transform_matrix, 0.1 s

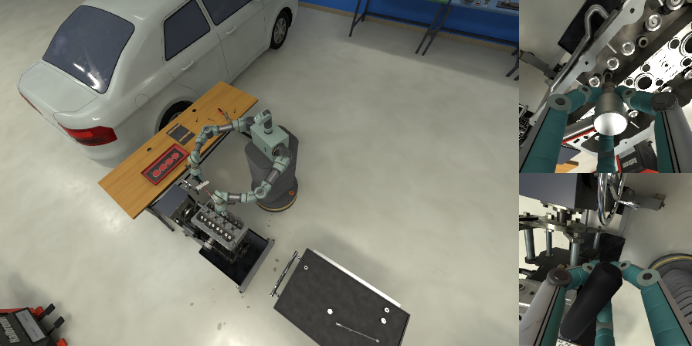R 661 -204 938, 25 4 -97, -97 2 -25, 5, tips 0 -13 148, 9 5 147, -8 3 146. L 660 198 962, 17 4 -98, -1 100 4, 15, tips 0 21 146, 12 -5 146, -12 -5 145. Base. Camera 682 889 2515, -25 -43 -87, -78 62 -9
right matrix: -0.004 -0.968 0.250 0.661 -0.999 0.016 0.043 -0.204 -0.046 -0.249 -0.967 0.938; gripper: 0.005; thumb: 0.000 -0.013 0.148; index: 0.009 0.005 0.147; middle: -0.008 0.003 0.146
left matrix: -0.985 -0.009 0.170 0.660 -0.002 0.999 0.044 0.198 -0.170 0.043 -0.985 0.962; gripper: 0.015; thumb: 0.000 0.021 0.146; index: 0.012 -0.005 0.146; middle: -0.012 -0.005 0.145
base: 0.000 0.000 0.000

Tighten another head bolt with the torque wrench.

right matrix: -0.105 -0.963 0.249 0.620 -0.993 0.117 0.033 -0.201 -0.061 -0.244 -0.968 0.921; gripper: 0.001; thumb: 0.000 -0.008 0.146; index: 0.009 0.005 0.146; middle: -0.008 0.002 0.146
left matrix: -0.977 0.091 0.194 0.659 0.102 0.994 0.047 0.198 -0.188 0.066 -0.980 0.962; gripper: 0.026; thumb: 0.001 -0.013 0.123; index: -0.018 0.021 0.116; middle: 0.015 0.016 0.120
base: 0.000 0.000 0.001
